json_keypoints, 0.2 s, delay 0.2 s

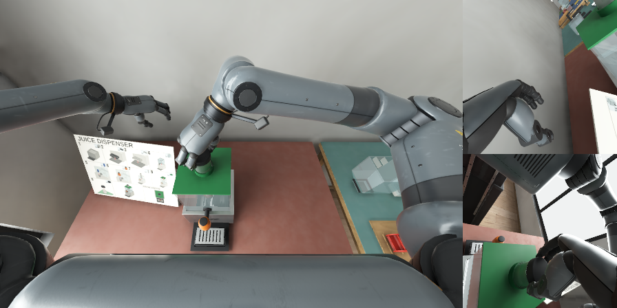R 368 84 387, 19 17 -97, -70 71 -1, 49, tips 17 13 124, 26 78 125, 6 78 124, -14 43 56. L 580 281 321, 33 -7 -94, -45 87 -22, 55, tips 17 -11 124, 27 -82 125, 6 -83 125, -13 -40 66. Base. Head 0 55. Camera 122 0 747, 57 0 -82, 0 -100 0
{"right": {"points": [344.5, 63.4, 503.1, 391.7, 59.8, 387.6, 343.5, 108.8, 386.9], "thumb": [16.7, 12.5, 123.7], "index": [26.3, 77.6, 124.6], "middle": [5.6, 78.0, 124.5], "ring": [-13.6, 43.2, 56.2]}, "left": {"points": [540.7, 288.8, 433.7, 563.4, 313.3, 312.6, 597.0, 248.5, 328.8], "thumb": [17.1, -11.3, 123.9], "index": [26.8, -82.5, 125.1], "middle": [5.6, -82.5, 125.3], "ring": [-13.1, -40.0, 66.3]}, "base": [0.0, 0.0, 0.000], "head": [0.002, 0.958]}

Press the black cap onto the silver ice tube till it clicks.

{"right": {"points": [344.4, 63.2, 492.8, 386.4, 64.9, 377.2, 348.5, 103.4, 376.6], "thumb": [20.9, 51.6, 113.5], "index": [25.4, 58.6, 120.8], "middle": [5.6, 60.0, 118.9], "ring": [-13.6, 43.2, 56.1]}, "left": {"points": [540.7, 288.8, 433.6, 563.5, 313.5, 312.4, 597.2, 248.5, 328.7], "thumb": [17.0, -11.1, 123.9], "index": [26.4, -83.2, 125.0], "middle": [5.6, -82.6, 125.2], "ring": [-13.3, -40.0, 66.4]}, "base": [-0.1, 0.0, 0.000]}
